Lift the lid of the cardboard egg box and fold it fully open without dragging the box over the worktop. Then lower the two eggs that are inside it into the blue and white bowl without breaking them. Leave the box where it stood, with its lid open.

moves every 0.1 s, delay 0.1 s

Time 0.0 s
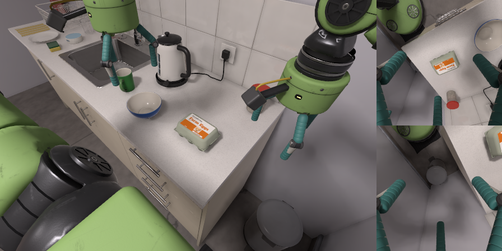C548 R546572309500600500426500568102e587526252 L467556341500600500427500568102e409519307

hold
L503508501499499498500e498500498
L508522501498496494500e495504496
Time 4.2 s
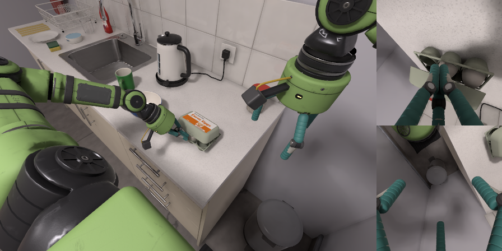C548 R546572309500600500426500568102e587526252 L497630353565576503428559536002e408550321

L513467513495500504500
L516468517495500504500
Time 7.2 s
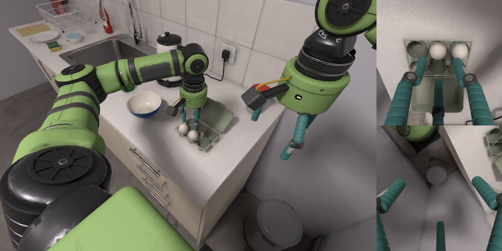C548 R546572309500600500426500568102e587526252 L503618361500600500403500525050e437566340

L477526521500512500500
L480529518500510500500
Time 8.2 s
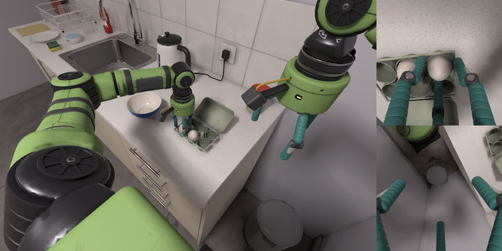C548 R546572309500600500426500568102e587526252 L496634369500600500408500538050e434570337

L500500500500500500485
L500500500
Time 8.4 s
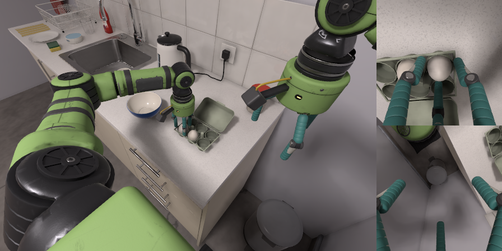C548 R546572309500600500426500568102e587526252 L496635369500600500408500538050e434570337

hold
hold
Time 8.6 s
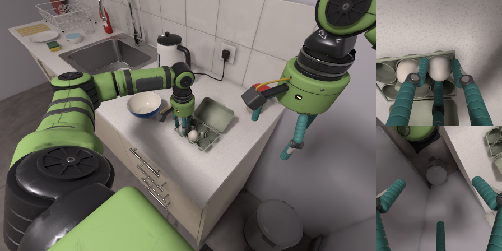C548 R546572309500600500426500568102e587526252 L496635369500600500408500538040e434570337

hold
L500494500
L500484500
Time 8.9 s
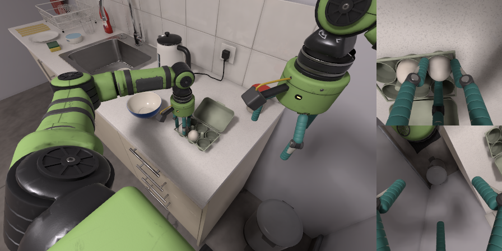C548 R546572309500600500426500568102e587526252 L496635369500600500408500538039e434570337

L499468500
L498453501e495482501
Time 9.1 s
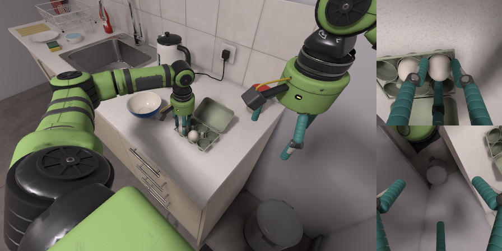C548 R546572308500600500426500568102e587526252 L495632369500600500408500538039e433569337

L487447505501500498500
L472451511502500497500
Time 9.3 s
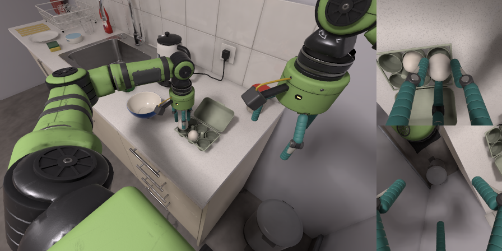C548 R546572308500600500426500568102e587526252 L495627369500600500407500538039e433567337

L454464518504500495500
L442478523505500494500
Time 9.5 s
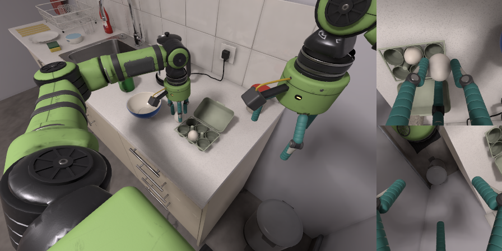C548 R546573309500600500426500568102e587526252 L490616371502600501408501538039e429563337

L436489525506500493500
L434493526506500493500
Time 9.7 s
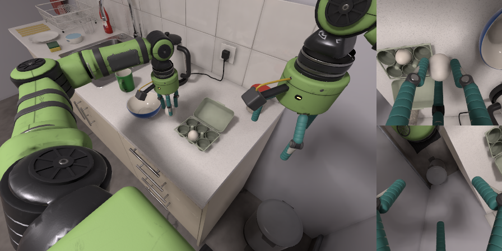C548 R546573309500600500426500568102e587526252 L481613375506600504408504538039e423559333

L435494526506500493500
L436494525506500493500
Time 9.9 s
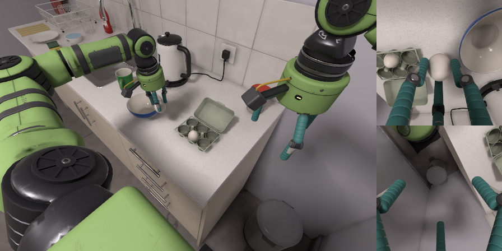C548 R546573308500600500426500568102e587526252 L471612379510599507408506538039e416555328

L443495522505500494500
L453496518504500495500
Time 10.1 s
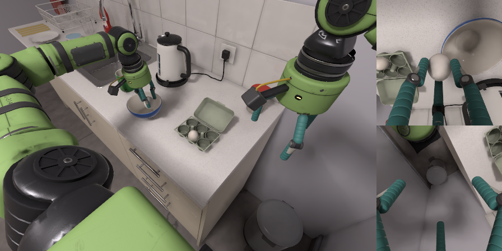C548 R546573309500600500426500568102e587526252 L460611383514599510408509539039e410552323

L468497513503500497500
L482499508
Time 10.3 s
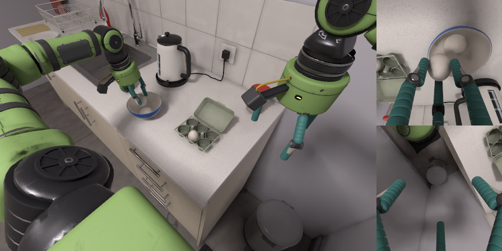C548 R546572309500600500426500568102e587526252 L453611386517598512409511539039e407549320

hold
L499500501
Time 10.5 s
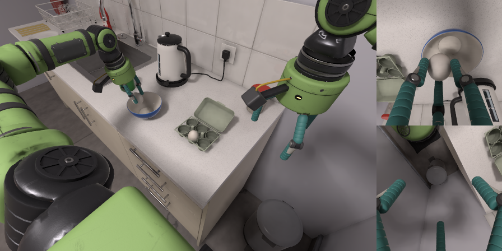C548 R546572309500600500426500568102e587526252 L450611387518598513409511539039e406548318

hold
hold
L500508507502500497500
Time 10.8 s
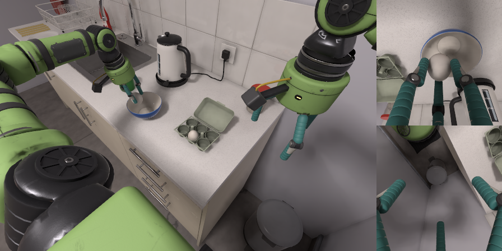C548 R546573309500600500426500568102e587526252 L450611387517598514409511539039e406548318

L501518516504500495500
L501529523505500493500
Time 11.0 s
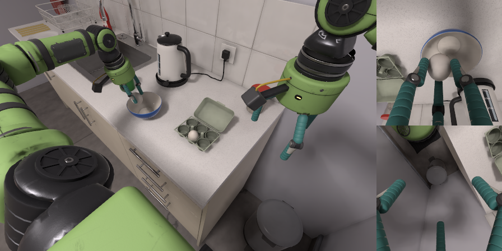C548 R546573309500600500426500568102e587526252 L450611387517598514409511539039e406548318

L502535526506500493500
L502538522505500494500
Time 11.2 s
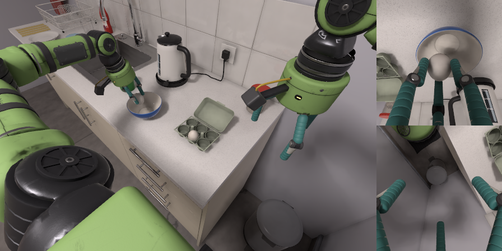C548 R546572309500600500426500568102e587526253 L450615391522596516409514540039e407549320

L503538516504500496500
L503534509
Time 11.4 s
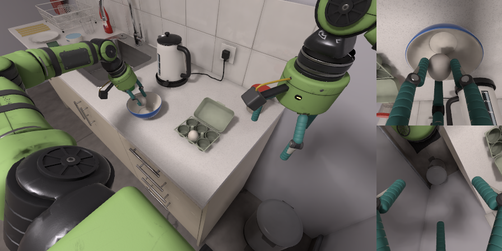C548 R546573308500600500426500568102e587526252 L450621395525595519410516540039e409551321

L503529505
L502522503
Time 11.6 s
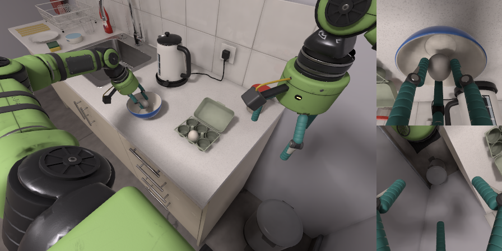C548 R546573308500600500426500568102e587526252 L451627397527594520410517540039e410553323

L502516502
L501509501
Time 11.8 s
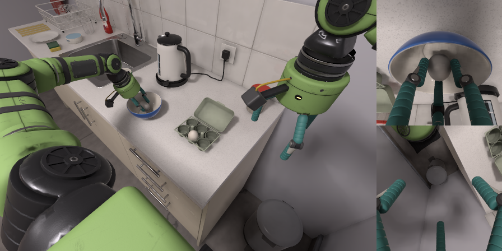C548 R546572309500600500426500568102e587526252 L451631398527594521410517540039e411555324

hold
hold
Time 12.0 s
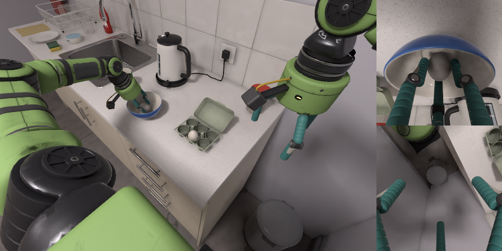C548 R546573308500600500426500568102e587526252 L452634398527594521410517540039e412555325

hold
L500500500500500500510
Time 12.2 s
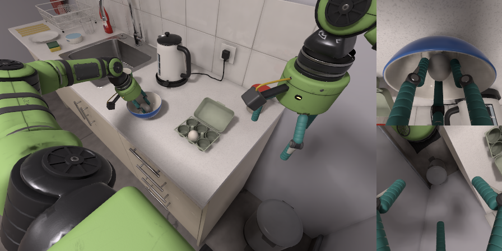C548 R546573309500600500426500568102e587526252 L452634398527594521410517540039e412556325

L500500500500500500508
hold
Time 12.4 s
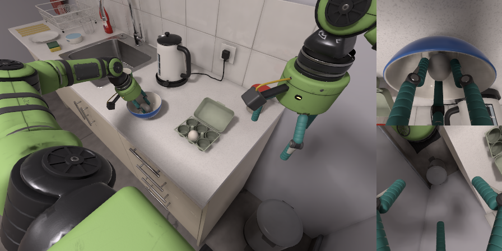C548 R546573309500600500426500568102e587526252 L452634398527594521410517540044e412556325

hold
L500498500
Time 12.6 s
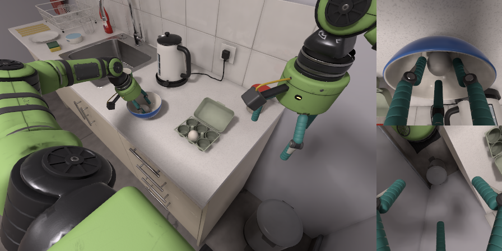C548 R546573309500600500426500568102e587526252 L452634398527594521410517540047e412556325

L499489499
L498477497
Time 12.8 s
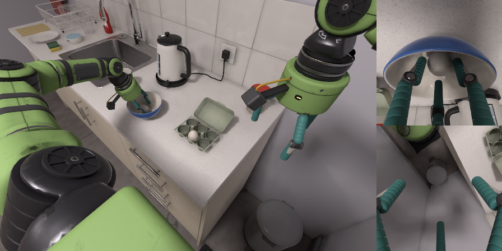C548 R546573309500600500426500568102e587526252 L452634398527594521410517540047e412556325

L501461493499499500500
L507452488498499501500
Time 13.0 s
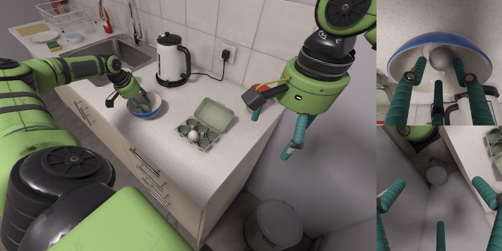C548 R546573308500600500426500568102e587526252 L451630397527594521410517540047e411555324

L523458479497498504500
L539472470495497506500
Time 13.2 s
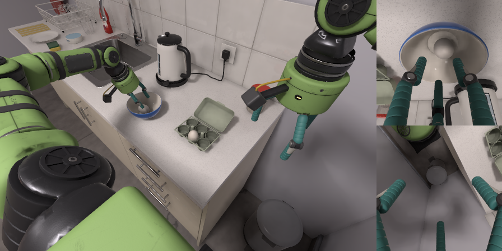C548 R546573309500600500426500568102e587526252 L453622395526594520410517539047e410552322

L553487464493495507500
L558496462492495508500
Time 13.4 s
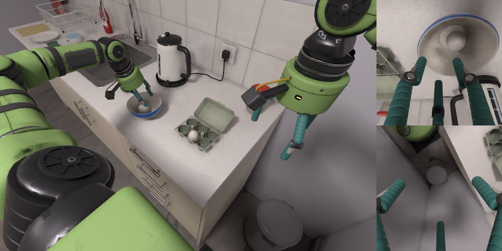C548 R546572309500600500426500568102e587526253 L459617390523596518408515537047e409551322

L560500462492494508500
L560501461493495508500
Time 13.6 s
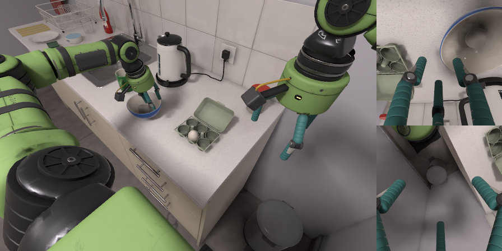C548 R546573309500600500426500568102e587526252 L468617384518597514407512534047e411552323

L560501461493494508500
L560501461493495508500e539520528
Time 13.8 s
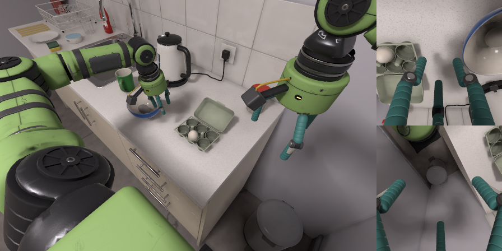C548 R546573309500600500426500568102e587526252 L478617378513599511405509530047e415555327

L559501462492495508500
L556501464493495507500
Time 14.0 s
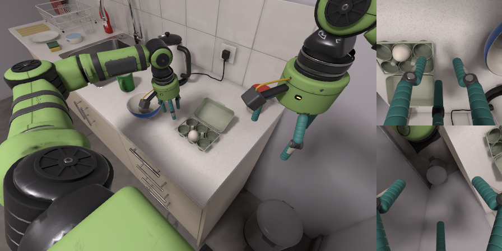C548 R546572309500600500426500568102e587526252 L488617371508599507404506527047e421559331

L548500469494496506500
L538501474495496505500
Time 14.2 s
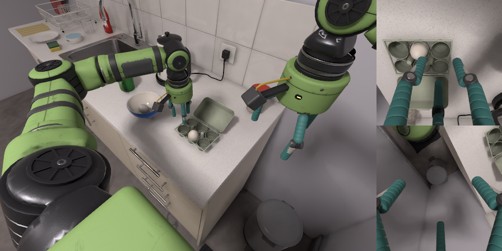C548 R546572309500600500426500568102e587526252 L495617367505600504403503525047e428562336

L524500484
hold
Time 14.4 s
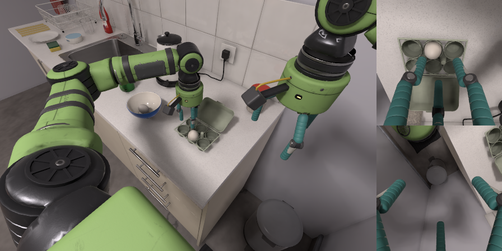C548 R546572309500600500426500568102e587526252 L503617361501600501403500522047e434564339

hold
hold
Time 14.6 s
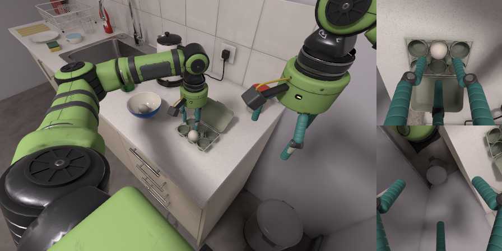C548 R546572309500600500426500568102e587526252 L505617360500600500402500522047e437565340

hold
L500511499500500500503
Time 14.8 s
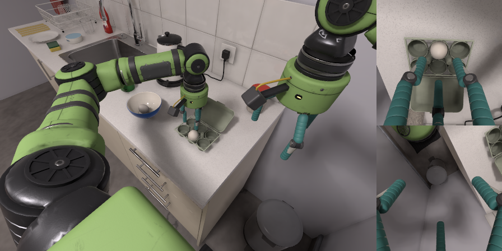C548 R546572309500600500426500568102e587526252 L505617360500600500402500521047e438565340

L500521499
L500532499
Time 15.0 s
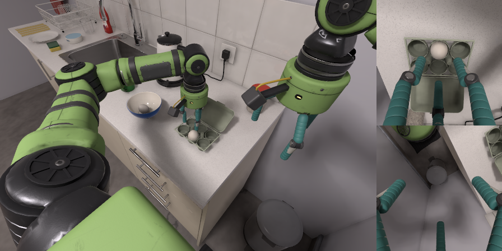C548 R546572309500600500426500568102e587526252 L505618360500600500402500521050e438565340

L500535500
L500534500
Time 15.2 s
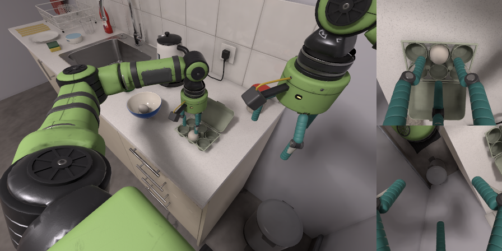C548 R546572309500600500426500568102e587526252 L505622360500600500402500521050e438567340

L500529500
L500522500
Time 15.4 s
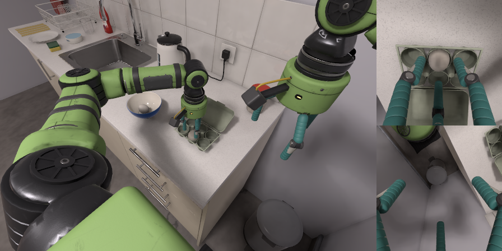C548 R546572309500600500426500568102e587526252 L505629360500600500402500521050e438569339

L500516500
L500509500
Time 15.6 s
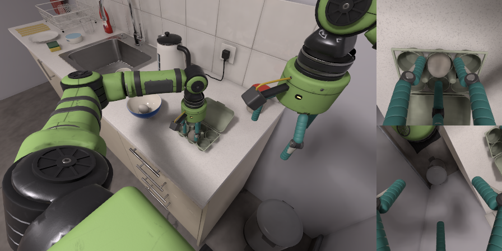C548 R546572309500600500426500568102e587526252 L505633360500600500402500521050e438570339

hold
hold
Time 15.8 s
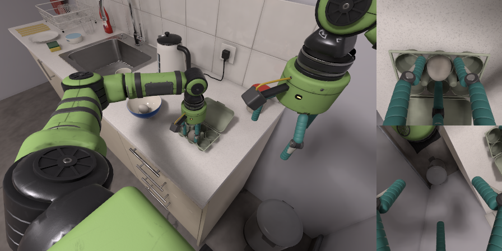C548 R546572309500600500426500568102e587526252 L505634360500600500402500521050e438571339

hold
hold
L500500500500500500485
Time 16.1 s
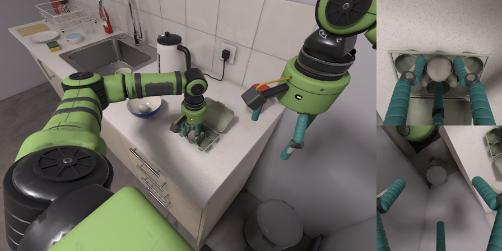C548 R546572309500600500426500568102e587526252 L505634360500600500402500521050e438571339

hold
hold
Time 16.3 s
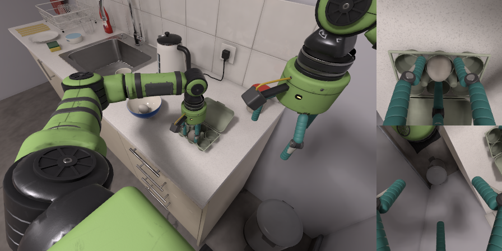C548 R546572309500600500426500568102e587526252 L505634360500600500402500521046e438571339

hold
L500495500
L500486500
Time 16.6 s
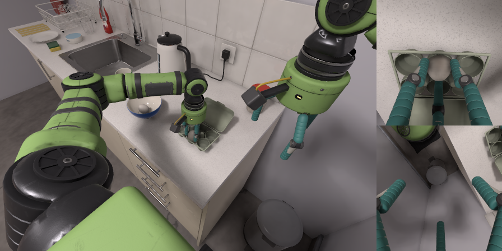C548 R546572309500600500426500568102e587526252 L505634360500600500402500521038e438571339

L499471500
L498456500
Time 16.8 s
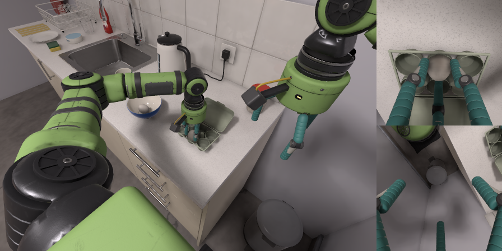C548 R546572309500600500426500568102e587526252 L505633360500600500402500521038e438570339

L489448503501500498500
L474450507504500496500
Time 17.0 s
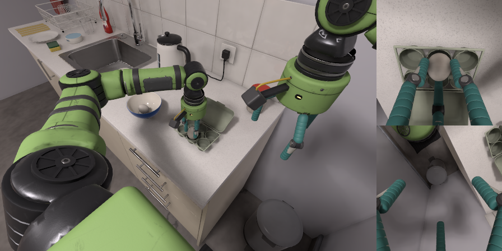C548 R546572308500600500426500568102e587526252 L505627360500600500402500521038e438568339

L457462511507500494500
L443476514509500492500
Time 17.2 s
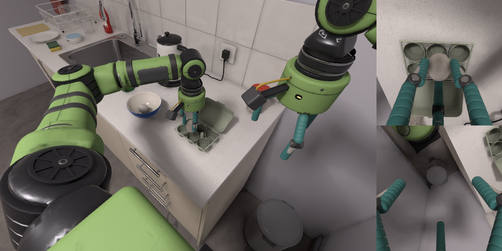C548 R546572309500600500426500568102e587526252 L502618361502600502402501521038e434565339

L436487516510500491500
L433493516510500490500
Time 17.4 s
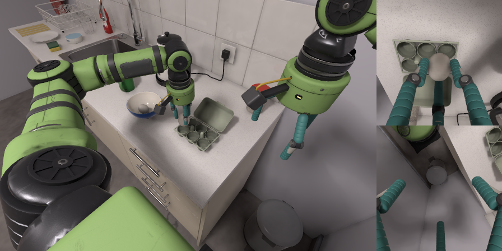C548 R546572309500600500426500568102e587526252 L496614363505600505402503521038e425561334

L434494516510500491500
L436495516510500491500e454465447
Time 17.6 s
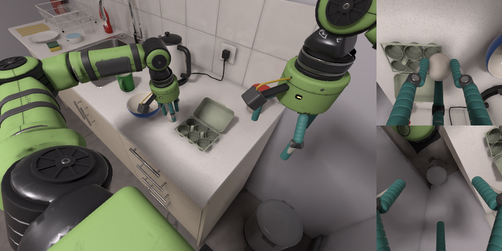C548 R546572308500600500426500568102e587526252 L483612366511599512403509522038e415555327

L443495515510500492500
L452496512508500493500
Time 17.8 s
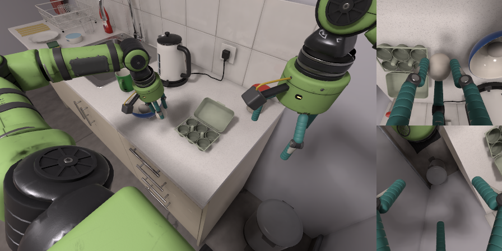C548 R546572309500600500426500568102e587526252 L473612368516597517403512523038e406548318

L466497508506500495500
L480498505
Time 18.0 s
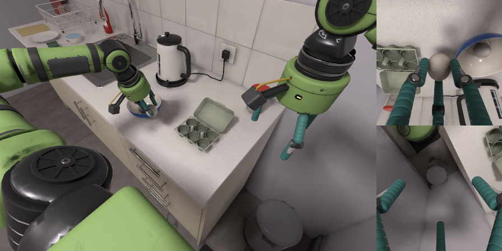C548 R546572309500600500426500568102e587526252 L464611371521595523404516523038e401545311

hold
hold
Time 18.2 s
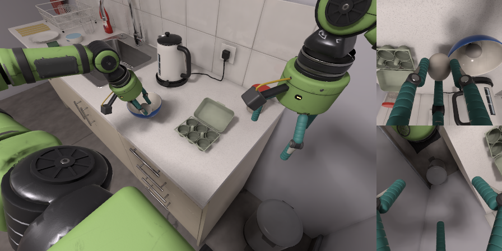C548 R546572309500600500426500568102e587526252 L460611372523594525404517524038e400543307

hold
hold
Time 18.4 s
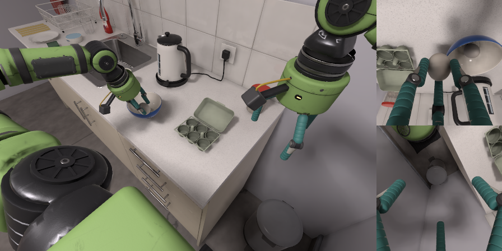C548 R546572309500600500426500568102e587526252 L459611372523594525404517524038e399543307

L500503510501504500500
L499507520502508500500
